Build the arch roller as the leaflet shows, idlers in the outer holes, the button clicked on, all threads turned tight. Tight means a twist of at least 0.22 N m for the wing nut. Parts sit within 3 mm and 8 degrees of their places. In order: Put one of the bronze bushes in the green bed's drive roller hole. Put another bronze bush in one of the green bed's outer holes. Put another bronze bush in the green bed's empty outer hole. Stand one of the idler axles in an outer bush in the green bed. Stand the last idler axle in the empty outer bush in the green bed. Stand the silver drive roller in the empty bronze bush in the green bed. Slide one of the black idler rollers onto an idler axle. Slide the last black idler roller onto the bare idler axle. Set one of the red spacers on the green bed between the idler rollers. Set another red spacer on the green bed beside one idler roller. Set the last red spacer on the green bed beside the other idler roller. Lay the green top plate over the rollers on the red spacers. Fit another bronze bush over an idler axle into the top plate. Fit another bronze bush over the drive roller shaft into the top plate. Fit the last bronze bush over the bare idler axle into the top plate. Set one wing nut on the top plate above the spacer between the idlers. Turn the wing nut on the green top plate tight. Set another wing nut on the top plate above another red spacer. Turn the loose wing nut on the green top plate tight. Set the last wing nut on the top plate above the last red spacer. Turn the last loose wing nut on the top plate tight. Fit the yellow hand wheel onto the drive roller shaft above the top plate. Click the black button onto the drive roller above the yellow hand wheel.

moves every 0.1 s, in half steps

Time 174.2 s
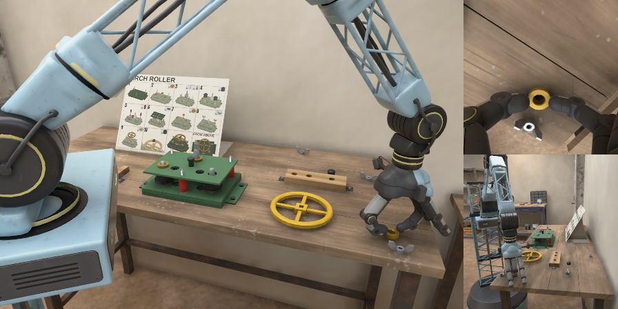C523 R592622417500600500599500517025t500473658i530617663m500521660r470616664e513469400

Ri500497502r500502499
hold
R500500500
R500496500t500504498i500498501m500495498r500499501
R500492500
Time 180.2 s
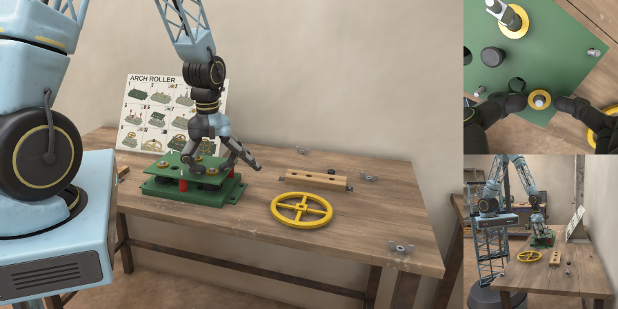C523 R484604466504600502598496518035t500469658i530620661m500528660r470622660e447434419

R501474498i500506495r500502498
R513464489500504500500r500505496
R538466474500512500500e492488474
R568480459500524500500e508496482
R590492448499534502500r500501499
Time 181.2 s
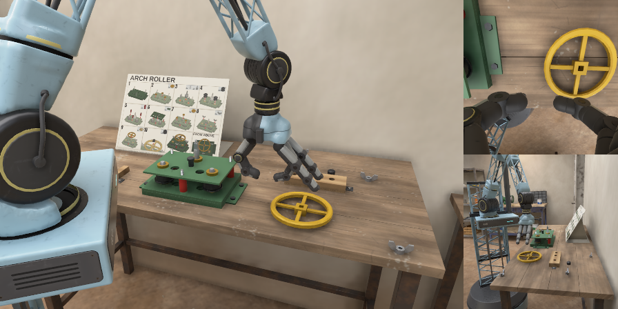C523 R523600442502600500590498457035t500469658i530624657m500528660r470625657e459435413

R607514435500564500500
R607516435500564500500
R607518435500564500500
R608516433500564500500
R608516433500564500500
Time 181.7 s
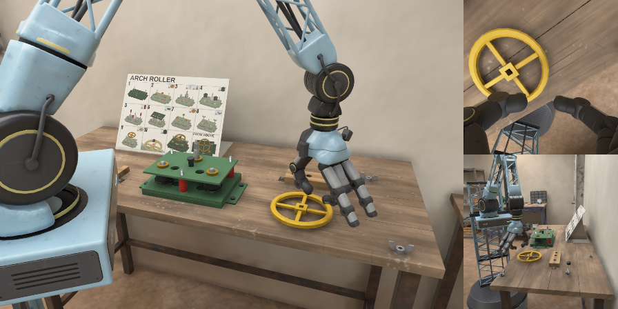C523 R551604425500600499550499413035t500469658i530624657m500528660r470625657e475444416

R608518433500562500500
R605520434501558498500
R603520437501552498500
R598518439501546498500
R588518444501538498500
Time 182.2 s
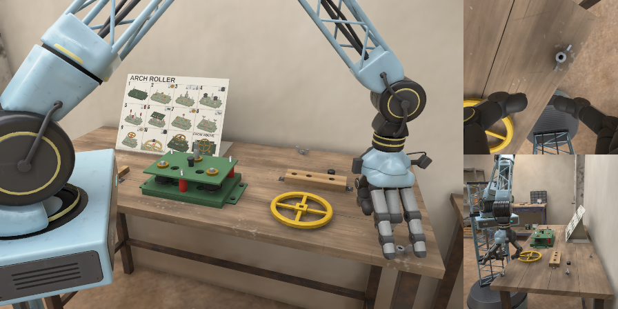C523 R579609408499600500503500400035t500469658i530624657m500528660r470625657e494458417

R573518454501530498500
R554518467501522498500
R539518476499514497500
R522516485
R508514493500502500500
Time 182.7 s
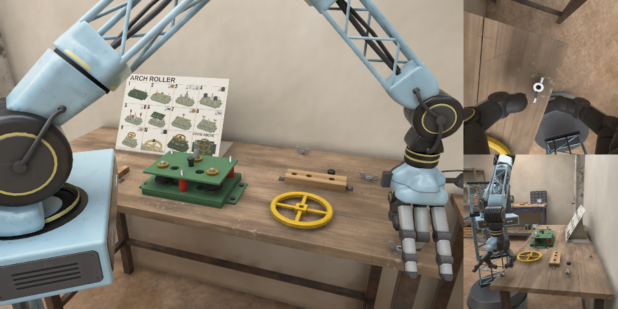C523 R590613401500600500489500401035t500469658i530624657m500528660r470625657e504467415

R501508498
hold
R499500502
hold
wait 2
R503514502t500502500m500499500
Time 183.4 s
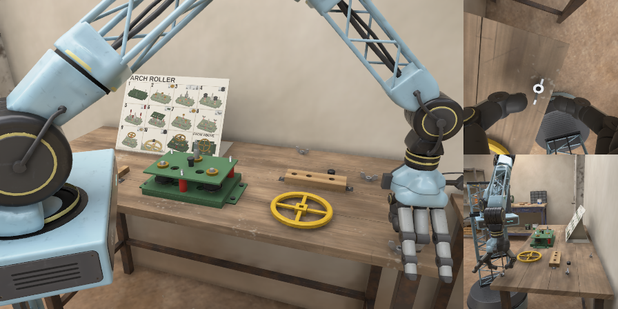C523 R590614401500600500488500401035t500469658i530624657m500528660r470625657e505468415

R506528506t500502499i500500501m500497499r500499501
R504534505t500501500i500501500m500499500r500499500
R502530501t500502499i500499501m500497499r500499501
R500522500t500501500i500500499m500500501r500501499
R500514500i500501499
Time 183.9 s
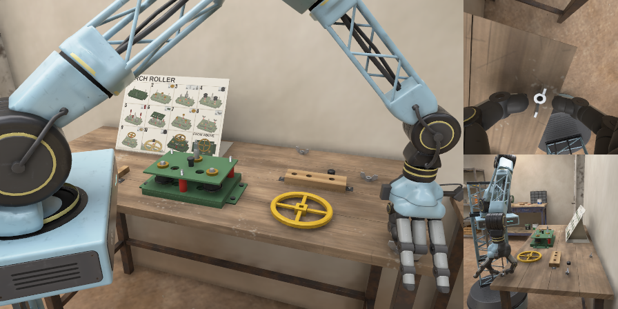C523 R591621402500600500488500401031t500471657i530624658m500525659r470624657e508473416

R500506500i500501499
hold
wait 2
Rt500502500m500498500
Rt500505500m500495500
Rm500495500
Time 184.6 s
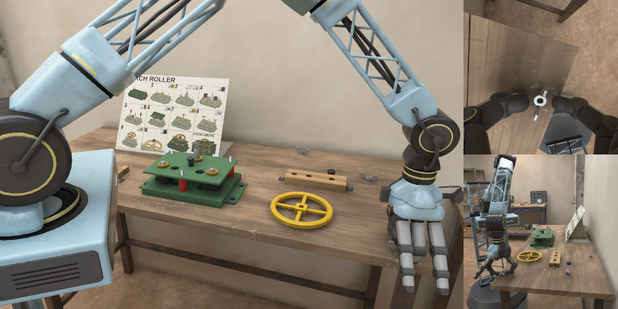C523 R591622402500600500488500401030t500472658i530625657m500525660r470625657e509473416

Rt500504500m500495500
Rt500503500m500495500
Rt500503500m500495500
Rt500503500m500495500
Rt500504500m500495500
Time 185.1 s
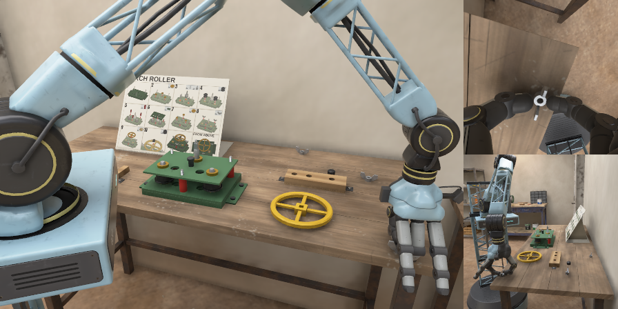C523 R591622402500600500488500401016t500478658i530625657m500517660r470625657e509473416

Rt500504500m500495500
Rt500504500m500494500
Rt500501499m500497498r500499501
Rt500502497i500496504m500495496r500496504
Rt500504497i500493506m500493496r500494505
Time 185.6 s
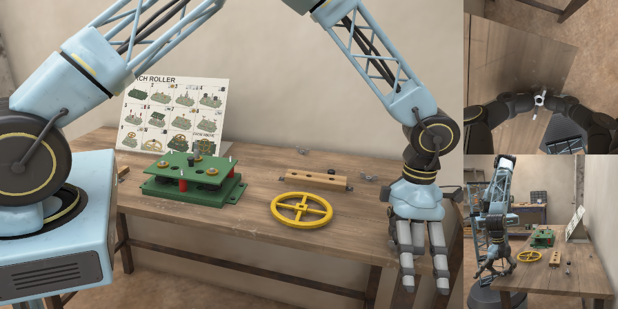C523 R591622402500600500488500401011t500480658i530625657m500514660r470624658e509473416

Rt500504498i500493506
Ri500496503
Rt500505498i500495503m500493497r500495504
R500500500i500495504m500492497r500493505
R500498500t500506497i500493505m500492496r500493505
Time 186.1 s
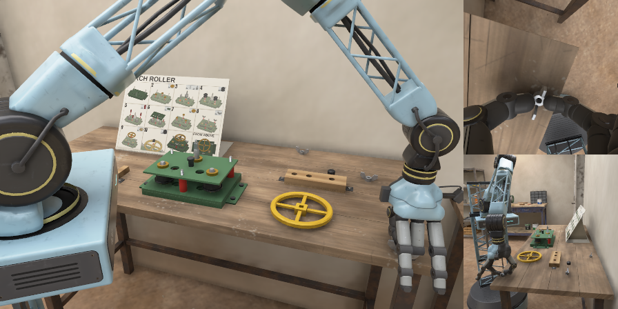C523 R591622402500600500488500401011t500480658i530615664m500514660r470616664e509473416

R500492500i500493505m500491495r500494504
R497484501t500507497m500490495r500494504
R481478510500498500500i500495503m500489494r500494504
R461476519500496500500t500508496i500495503m500488494r500494504
R438474531500492500500i500495503m500488493r500495503
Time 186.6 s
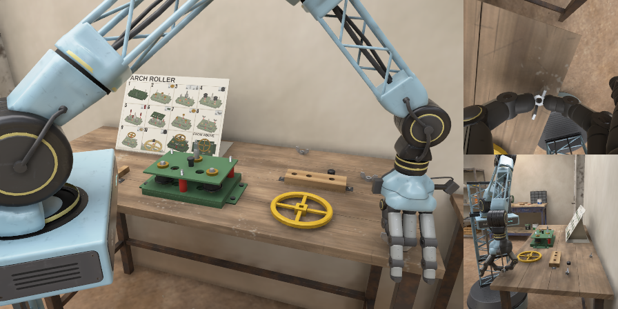C523 R586617405500600500490500400010t500480658i530606670m500513661r470606671e505468417

R420472539500490500500t500509496i500494503m500487493r500496502
R400470548500488500500t500509495i500495503m500486492r500496502
R388470553500486500500i500495503m500485492r500496502
R382470556500482500500t500510494i500495502m500484491r500495502
R380470555499482502500i500496502r500495502
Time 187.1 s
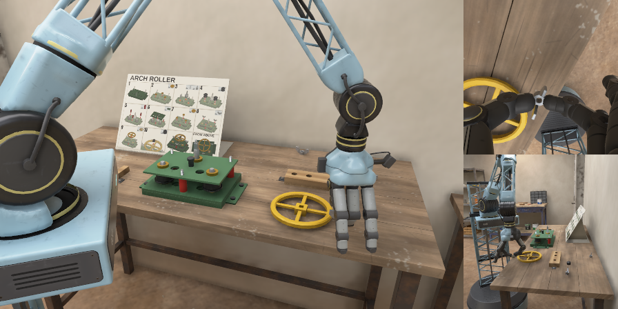C523 R558610418501600501504501400010t500480658i530598675m500513661r470599674e486453419

R380472555499480502500i500496502r500495502
R381472558499480502500
R381472558499480502500
R381472558499480502500
R382474556499480502500
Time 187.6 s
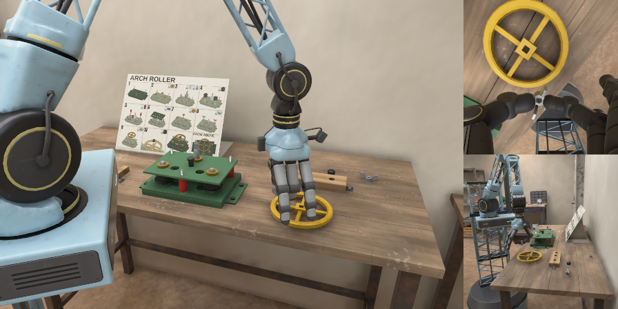C523 R526602433501600500522500402010t500480658i530596676m500513661r470596675e462440420

R382474556501480503500
R381474558501480503500
R381476558499480502500
R379476557499480502500
R381476558501482503500
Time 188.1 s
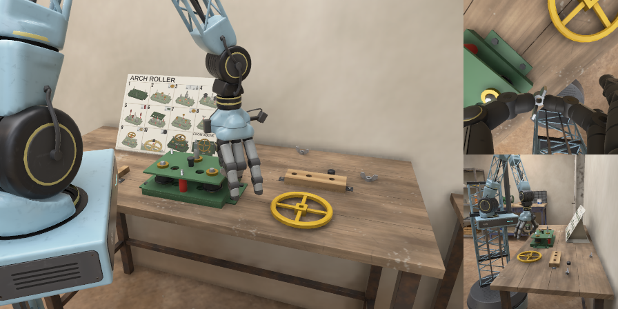C523 R494596448501600500539499408010t500480658i530596676m500513661r470596675e440431415

R385478556501484503500
R388480553499484502500
R401484547500488500500
R420490539502492501500
R442496529501494503500
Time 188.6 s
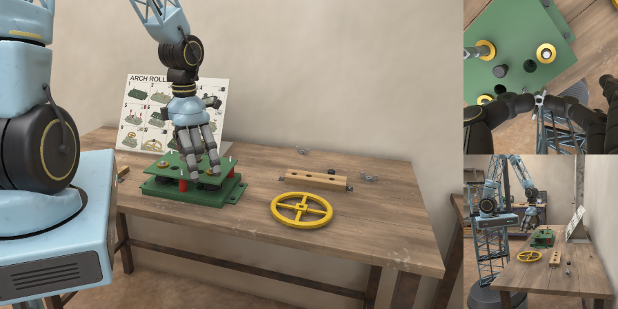C523 R468592460501600500549499413010t500480658i530596676m500513661r470596675e426427410

R460502521501496503500
R478508510
R492510502
R500508500
hold
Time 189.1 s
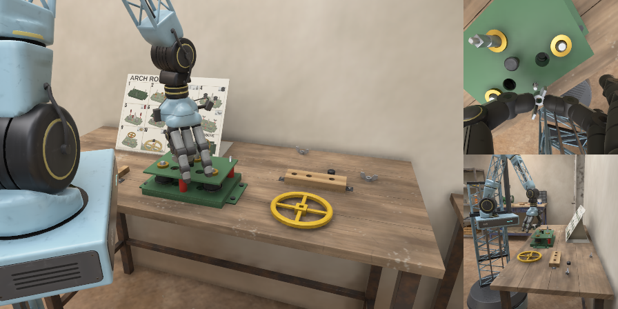C523 R464594462500600500550500413010t500480658i530596676m500513661r470596675e425428412

hold
hold
R500510507498500499500
R499520513497500498500
R499522513497500498500
R500518504497500498500
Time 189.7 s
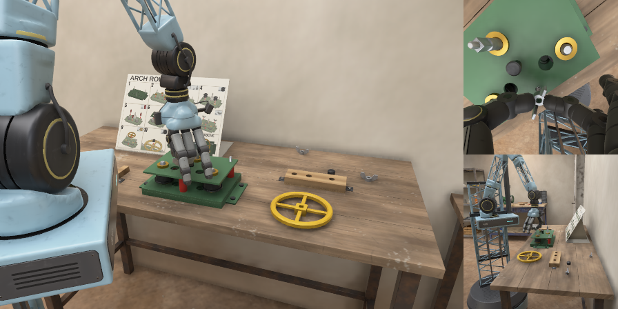C523 R464597464501600498550498413010t500480658i530596676m500513661r470596675e425430417

R500516500
R500516500
R500514500
R498512499
hold
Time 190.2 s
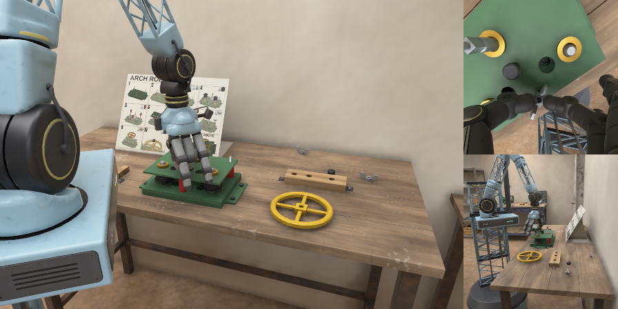C523 R464601464502600497550497413010t500480658i530596676m500513661r470596675e425432421

hold
hold
hold
R502486501
R502472501
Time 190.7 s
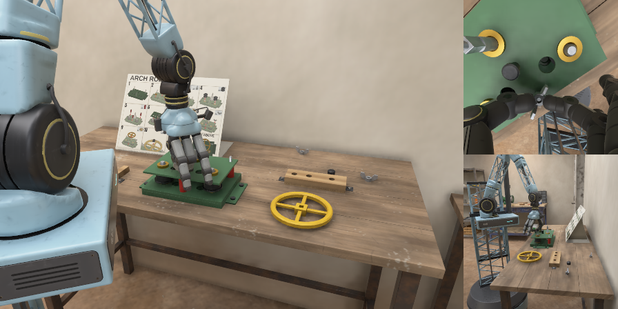C523 R464600464502600497550497413010t500480658i530596676m500513661r470596675e425431421

R500464500
R499468497
R501476498
R500486500
R500494500
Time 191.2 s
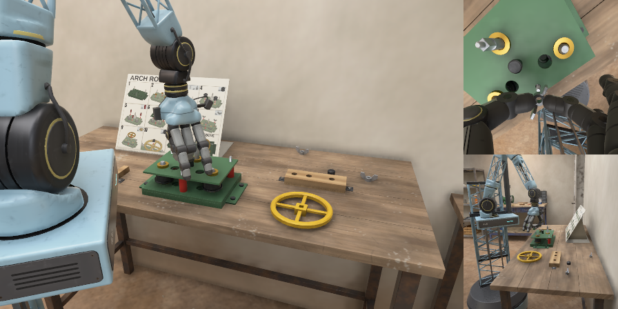C523 R464593464502600497550497413010t500480658i530596676m500513661r470596675e424429414

hold
hold
hold
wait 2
Re510498494
hold
